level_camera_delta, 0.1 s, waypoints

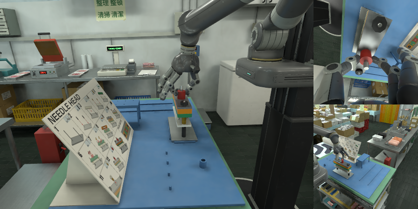R 102 259 846, -9 98 20, -96 -4 -27, 28, tips 0 -26 174, 30 96 176, 0 25 177, -30 95 176. Base. Camera 458, -1 35 94, 100 3 0

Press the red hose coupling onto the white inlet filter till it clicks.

R500498500500500499486t500521492i500500500m500464484r500500500 B500500500
